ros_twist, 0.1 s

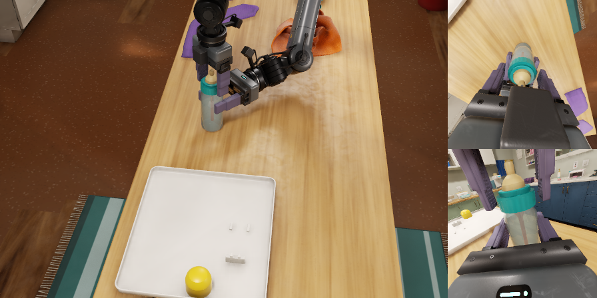R 401 15 85, 70 71 0, 71 -70 0, 56. L 397 10 139, 0 0 -100, 72 -69 0, 70. Camera 235 1058 947, 9 -71 -70, -99 -13 0

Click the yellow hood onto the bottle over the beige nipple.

right_twist: {linear: {x: 0.000, y: 0.000, z: 0.000}, angular: {x: 0.00, y: 0.00, z: 0.00}}
right_gripper: {position: 0.051}
left_twist: {linear: {x: 0.004, y: 0.004, z: 0.107}, angular: {x: 0.00, y: 0.00, z: 0.09}}
left_gripper: {position: 0.070}
